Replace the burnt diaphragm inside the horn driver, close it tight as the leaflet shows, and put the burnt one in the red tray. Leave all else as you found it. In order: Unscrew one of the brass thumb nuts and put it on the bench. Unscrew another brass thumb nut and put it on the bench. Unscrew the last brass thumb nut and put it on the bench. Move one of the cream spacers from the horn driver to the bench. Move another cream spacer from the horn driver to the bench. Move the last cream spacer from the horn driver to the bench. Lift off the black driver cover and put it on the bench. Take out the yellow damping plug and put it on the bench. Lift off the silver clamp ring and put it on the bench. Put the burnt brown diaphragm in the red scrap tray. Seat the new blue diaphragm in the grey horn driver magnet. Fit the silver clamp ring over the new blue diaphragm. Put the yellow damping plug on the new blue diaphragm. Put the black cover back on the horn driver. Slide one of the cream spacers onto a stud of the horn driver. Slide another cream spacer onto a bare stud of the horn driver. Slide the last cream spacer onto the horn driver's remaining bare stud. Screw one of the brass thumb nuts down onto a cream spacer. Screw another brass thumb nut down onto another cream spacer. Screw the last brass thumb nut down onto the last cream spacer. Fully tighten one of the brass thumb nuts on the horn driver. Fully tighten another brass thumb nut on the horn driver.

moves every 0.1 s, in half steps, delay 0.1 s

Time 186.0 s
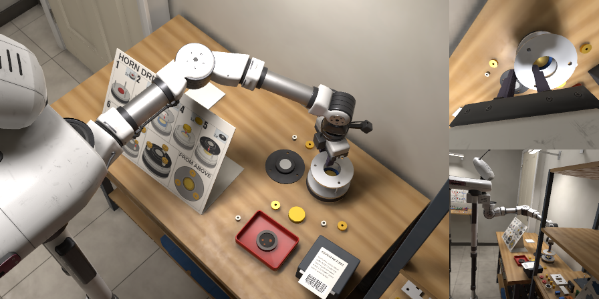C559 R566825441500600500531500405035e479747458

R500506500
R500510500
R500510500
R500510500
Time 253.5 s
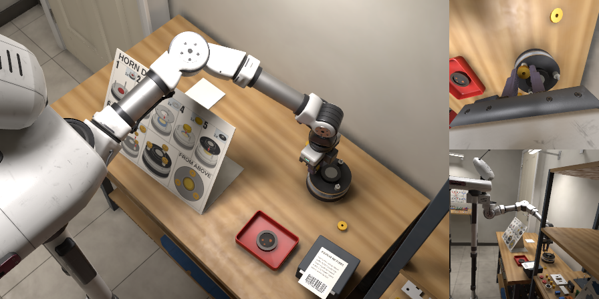C559 R558827434501600500567499574023e477736458

R500502500
hold
R500504500
R500504500
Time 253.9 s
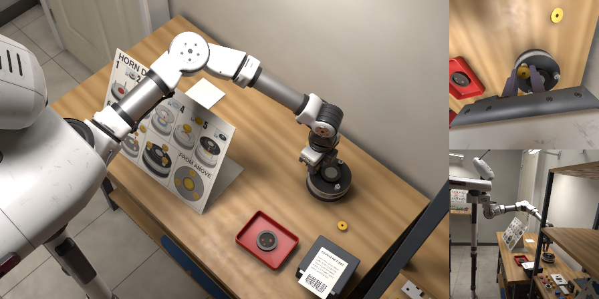C559 R558827434501600500567500574023e477737458

R500504500
R500504500
R500506500
hold
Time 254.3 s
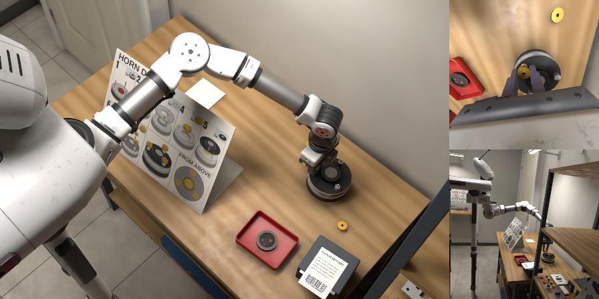C559 R558828434501600500567500574023e477737458

R500504500
R500506500
hold
R500508500
R500506500
hold
R500504500
hold
R500500500
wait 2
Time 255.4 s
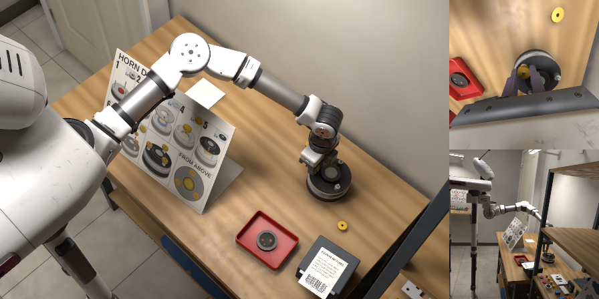C559 R558828434501600500567500574023e477737458

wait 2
R500500500499550502500
R500502500501598503500
R500502500501626503500
R502502501499628502500
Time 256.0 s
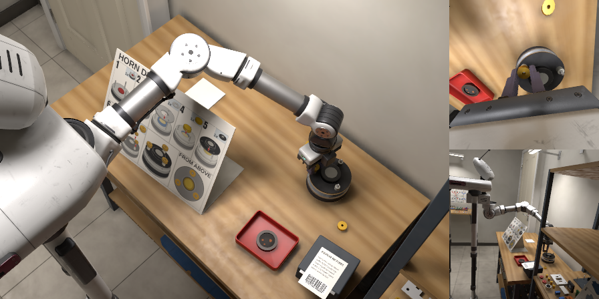C559 R558828433500600500592500539023e477740459

R502502501499628502500
R502502501500626500500
R502502501500628500500
R504502501499628502500
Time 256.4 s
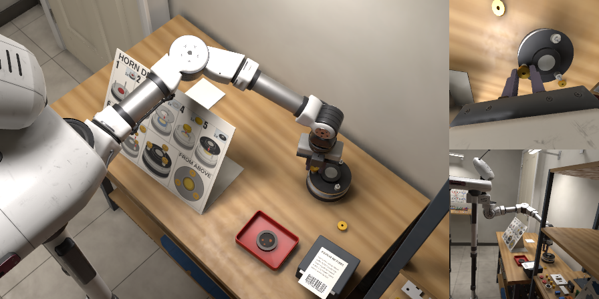C559 R558828434500600500588500453023e476744461

R504502499499628502500
R504502499500628500500
R504502499498628499500
R505502497498628499500
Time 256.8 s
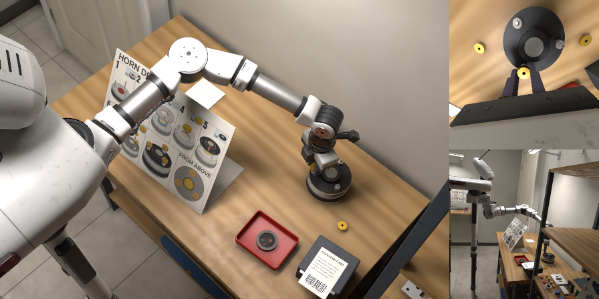C559 R558828434500600500530500404023e475746462

R505502497500628500500
R505502497500628500500
R506502496499628502500
R506502496497628501500
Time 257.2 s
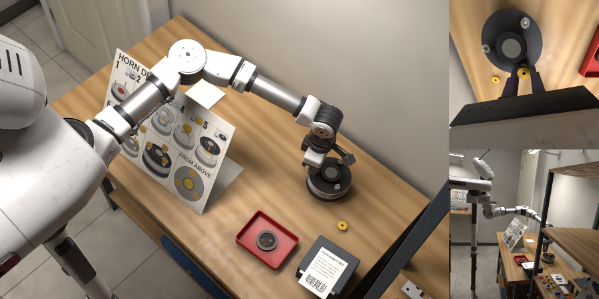C559 R558828434500600501436500424023e475750463

R504502495497628501500
R504502495497628501500
R504502495499628502500
R502502494499628502500
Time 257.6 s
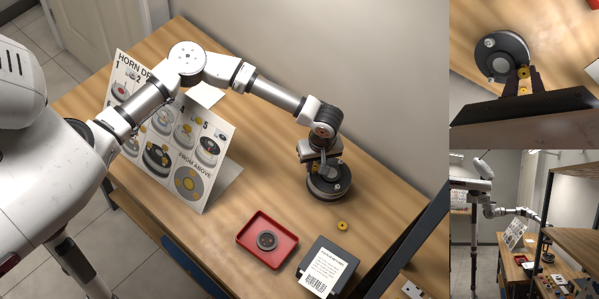C559 R558828434500600500400500491023e475752463

R502502494499628502500
R502502494497620501500
R502502494497580501500
hold
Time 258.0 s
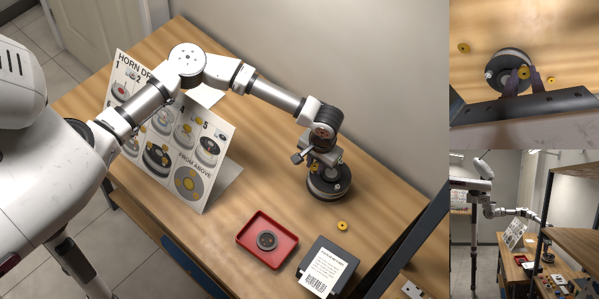C559 R558828434500600500435500576023e475754464

R500502494500506500500
hold
hold
R500500500
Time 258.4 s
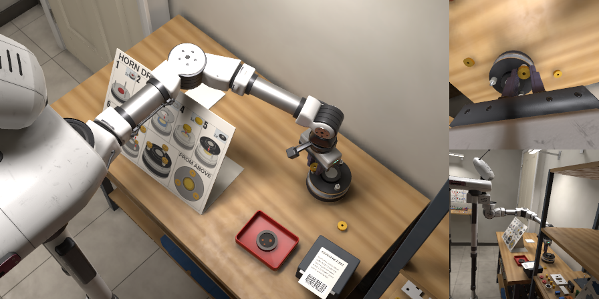C559 R558828434500600501440500580023e475754464

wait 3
R501500498500500500510
hold
hold
R500500500
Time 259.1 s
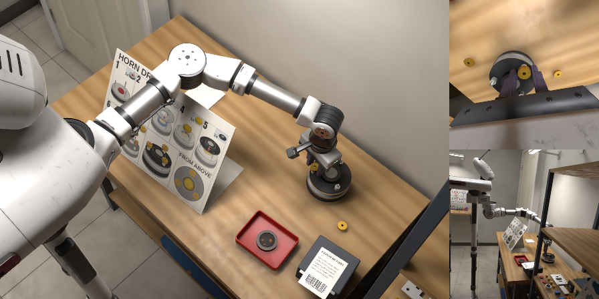C559 R558828434500600501441500580033e475754464

R500500500500482500500
R501502498498438499500
R501502496498398499500
R499500497500380500500
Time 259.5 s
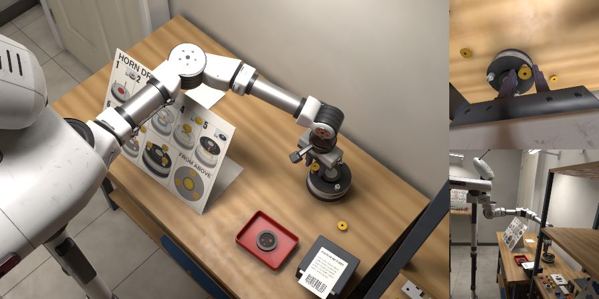C559 R558829434500600500415500553033e475754464

R500498500501378498500
R500500500501378498500
R500500500501378498500
R500500500501376498500
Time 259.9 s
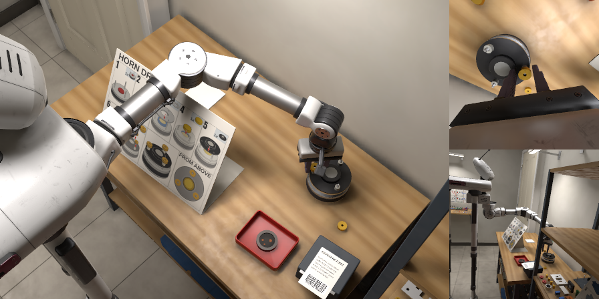C559 R558828434500600500404500471033e475752463

R500500500499376497500
R500500500499378497500
R500500500500378500500
R500500500500378500500
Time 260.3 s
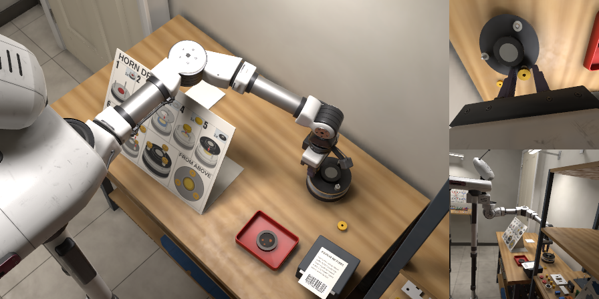C559 R558828434500600500460500409033e475750463

R500500500501378498500
R499500502501378498500
R500500500501376498500
R500500500501376498500
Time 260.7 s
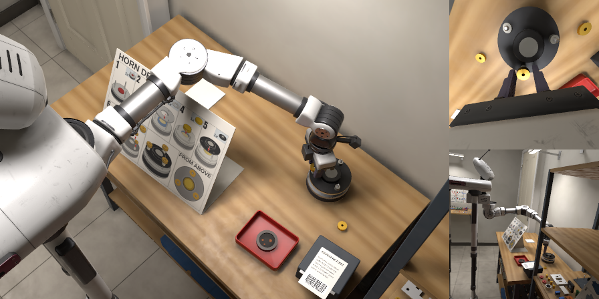C559 R558829434500600500543500410033e476747462

R500498500501378498500
R499500502499378497500
R500500500499378497500
R500500500500378500500
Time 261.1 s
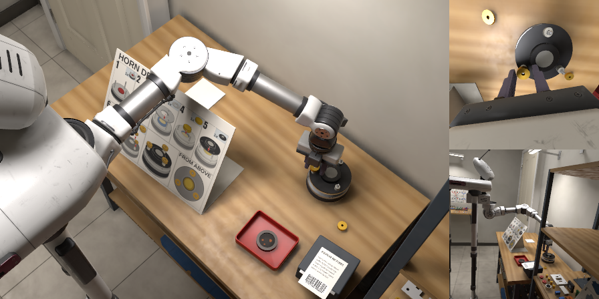C559 R558828434501600500593499463033e476745461

R500500500500378500500
R500500500501376498500
R500500500501394498487e504476489
R500498500500438500500
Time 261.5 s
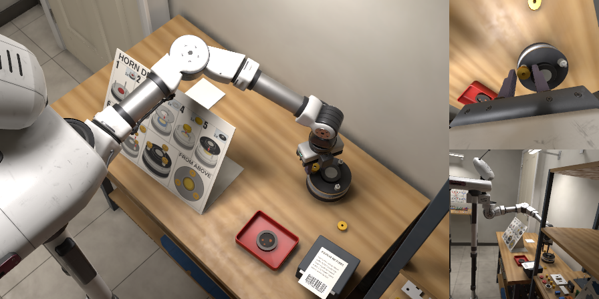C559 R558828434500600500585499552033e477740459

hold
hold
R500500500500520500500
R500500500500564500500
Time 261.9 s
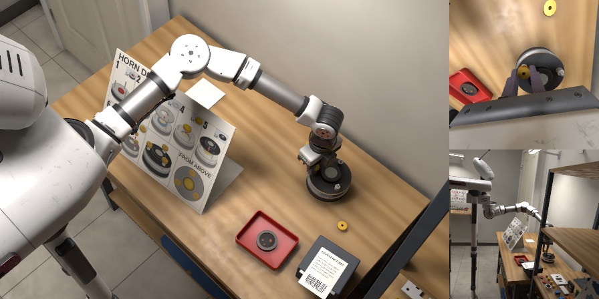C559 R558828434500600500582500557023e477740459

R500500500499606502500
R502500501499626502500
R502500501499628502500
R502500501500628500500
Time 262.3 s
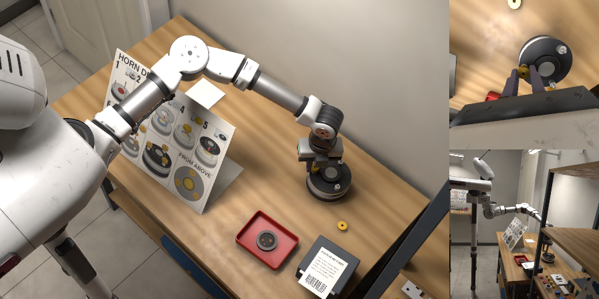C559 R558828434500600500598500481023e476743460

R502500501500628500500
R504500499500628500500
R504502499500628500500
R504502499499628502500
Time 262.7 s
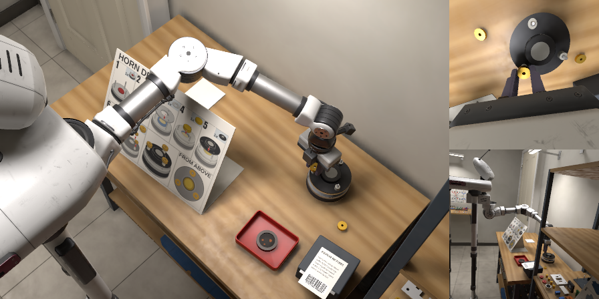C559 R558828434500600500547500412023e475747462

R504502499499628502500
R505502497500628500500
R505502497498628499500
R505502497498628499500
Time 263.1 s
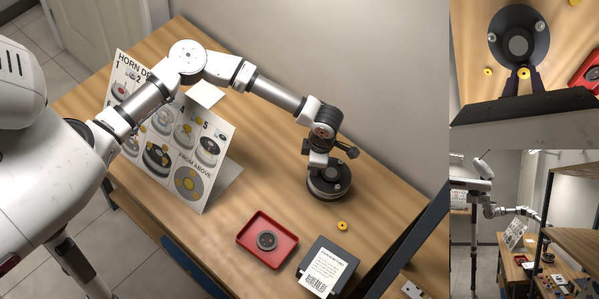C559 R558828434500600500471500404023e475749463

R506502496498628499500
R504502495500628500500
R504502495499628502500
R504502495499628502500
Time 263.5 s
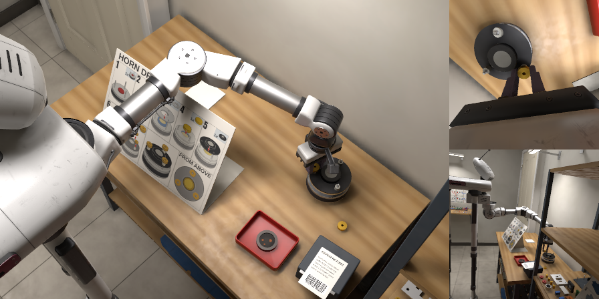C559 R558828434500600501404500473023e475752463

R504502495499628502500
R502502494499628502500
R502502494499628502500
R502502494499628502500
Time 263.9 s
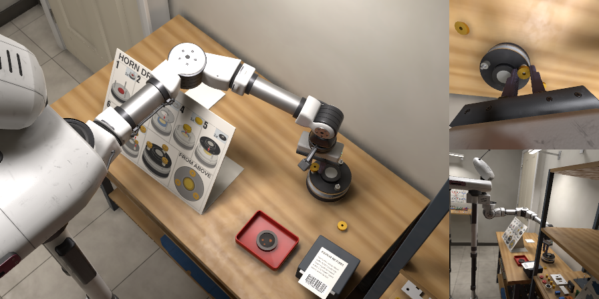C559 R558828434500600501418500557023e474754464

R502500494499610502500
R500500494499564502500
R499500496499524502500
hold
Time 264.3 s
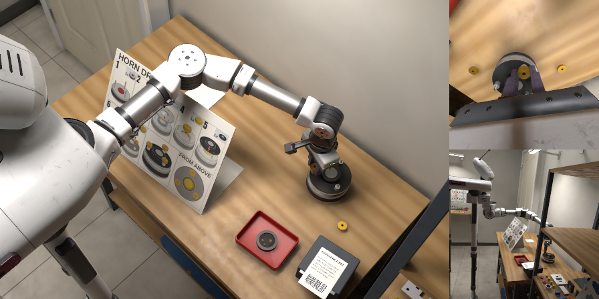C559 R558829434500600501456500590023e474755464

hold
R500500500500500500500
hold
hold
hold
R500500500500500500510
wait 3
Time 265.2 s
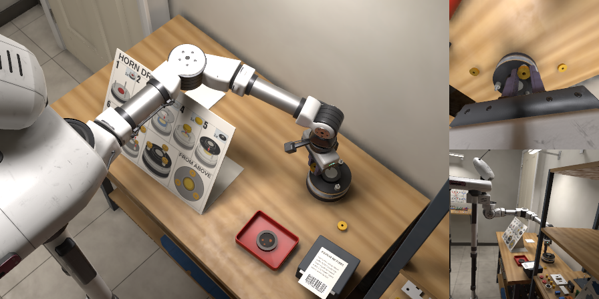C559 R558829434500600500457500590029e474755464

hold
R501500498500468500500
R499500496500422500500
R499500496498390499500
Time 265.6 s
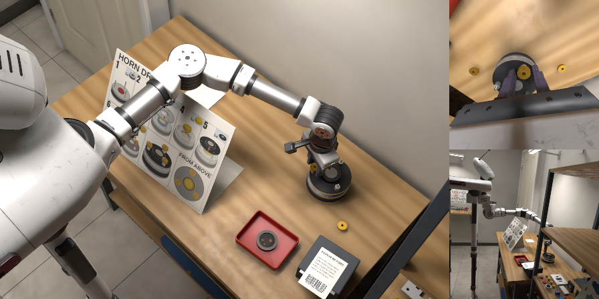C559 R558829434500600500445500583033e475755464

R501500498499380497500
R500500500501378498500
R500500500501376498500
R500500500500376500500
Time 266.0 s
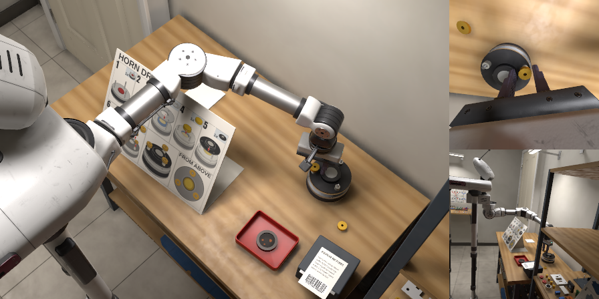C559 R558829434500600500403500526033e475753464

R500500500498378499500
R500500500501378498500
R500500500501378498500
R501500498501378498500
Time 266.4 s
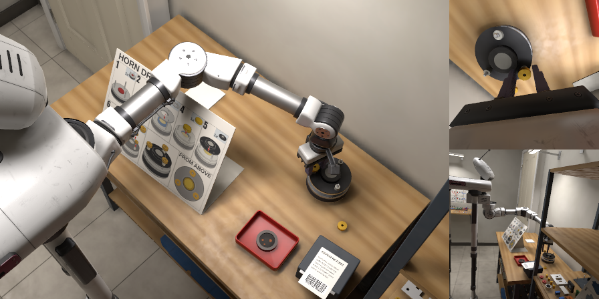C559 R558829434500600500424500435033e475751463

R500500500501378498500
R500500500501376498500
R500500500499376497500
R500500500499378497500
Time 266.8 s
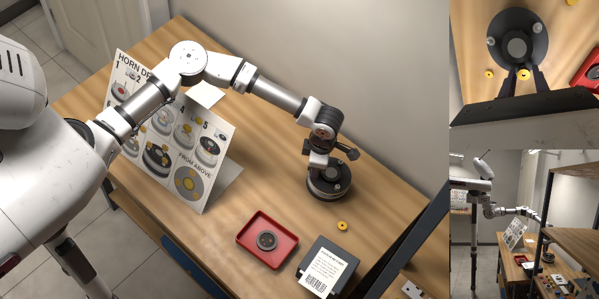C559 R558829434500600500489500401033e475750462

R499500502500378500500
R500500500500378500500
R500500500501378498500
R500500500501378498500
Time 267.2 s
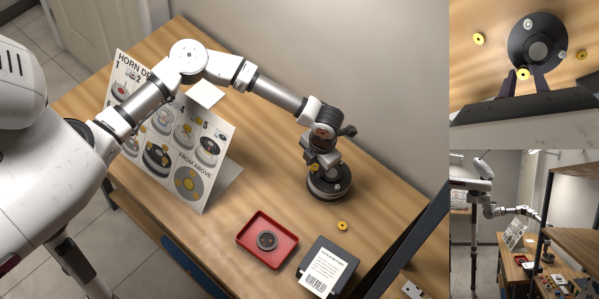C559 R558829434500600500575500434033e476746462

R500500500501376498500
R500498500501376498500
R500498500501378498487
R500500500498408499500
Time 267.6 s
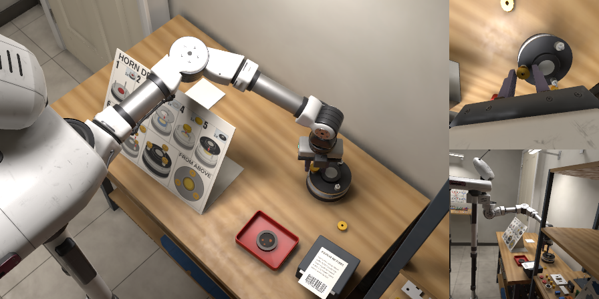C559 R558829434500600500599500514033e476743460

R500500500500454500500
hold
hold
R502500501500530500500
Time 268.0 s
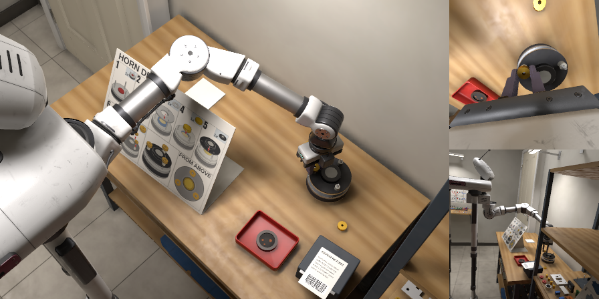C559 R558829434500600500590500543023e476742460

R502500501500578500500
R502500501499614502500
R502500501499628502500
R502500501499630502500
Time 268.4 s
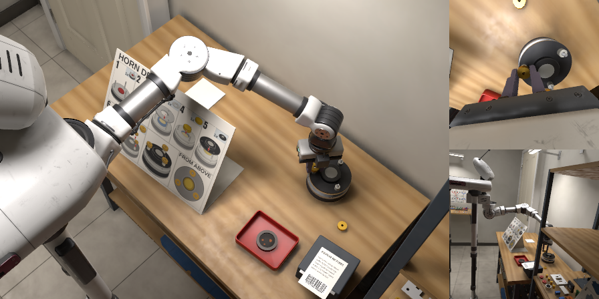C559 R558829434500600500599500489023e476745461

R502500501500630500500
R504500501500630500500
R504500499500630500500
R504500499500628500500
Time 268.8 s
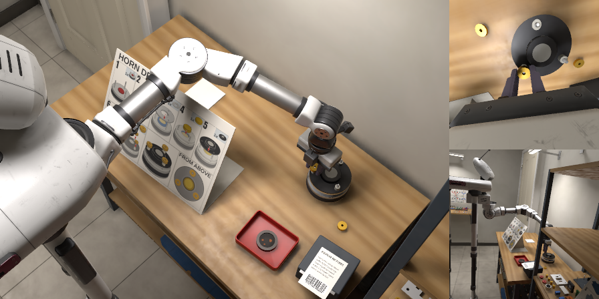C559 R558829434500600500554500416023e475748462

R504500499500628500500
R505500497499630502500
R505500497499630502500
R505500497497630501500
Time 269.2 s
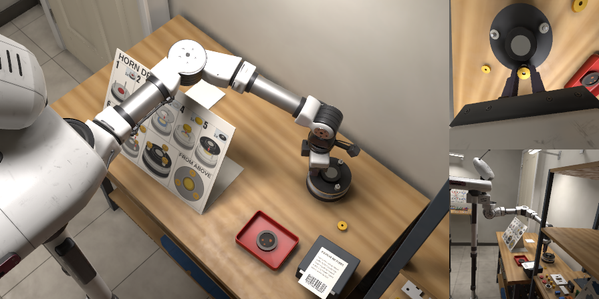C559 R558829434499600500468500405023e475751463

R506500496498630499500
R504500495498630499500
R504500495498630499500
R504500495499630502500
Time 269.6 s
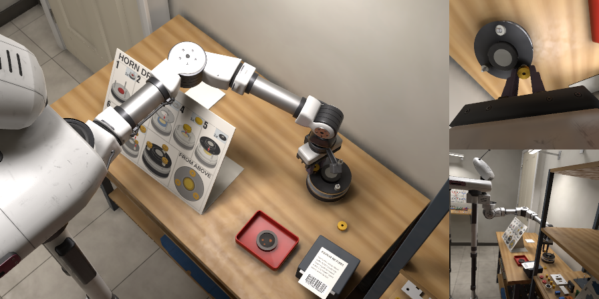C559 R558829434500600500406500465023e474753464

R502500494499630502500
R502500494499630502500
R502500494499630502500
R502500494499630502500
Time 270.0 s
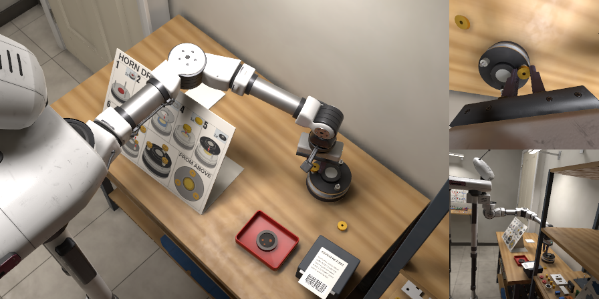C559 R558829434500600501414500551023e474755464

R500500494499628504500
R499500496499598502500
R499500496499552502500
hold
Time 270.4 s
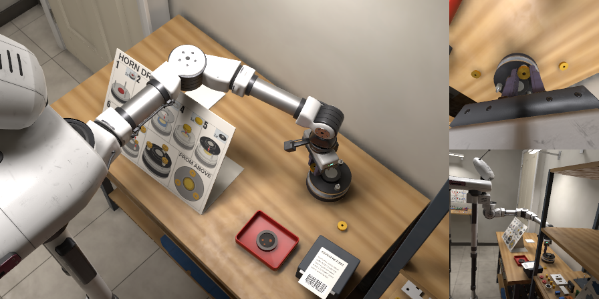C559 R558829434500600500468500595023e474756464

hold
R499500496500500500510
hold
hold
hold
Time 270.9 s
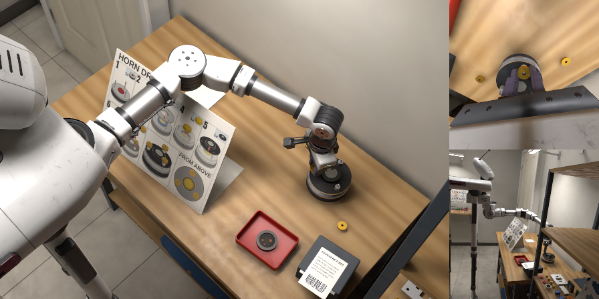C559 R558829434500600501474500597024e474756464

hold
R500500500500470500500
R500500500498424499500
R500500500498390499500
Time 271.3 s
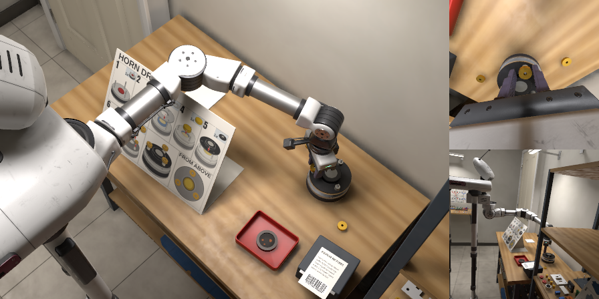C559 R558829434500600500462500592033e475755464

R499500502501380498500
R500500500501378498500
R500500500501378498500
R500500500500378500500
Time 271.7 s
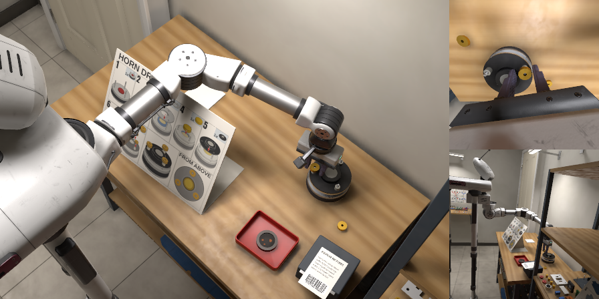C559 R558829434500600500410500544033e475754464

R500500500500378500500
R500500500499376497500
R500500500501376498500
R500500500501378498500
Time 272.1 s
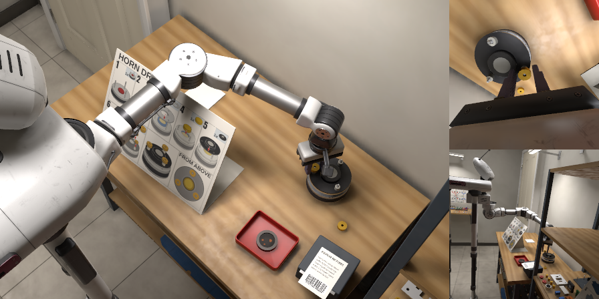C559 R558829434500600500408500460033e475753463

R501500498501378498500
R500500500499378497500
R500500500499378497500
R499500502500378500500e502480494
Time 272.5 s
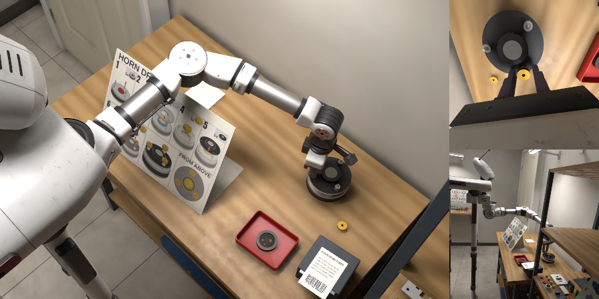C559 R558829434500600500480500402033e475750463

R500500500500376500500
R502498501501376498500
R500500500501378498500
R500500500501378498500
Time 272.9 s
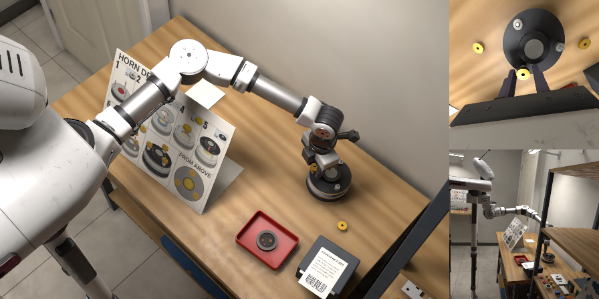C559 R558829434500600500561500421033e476747462

R500500500500378500500
R500500500501378498500
R500500500501378498487
R500500500501406498500
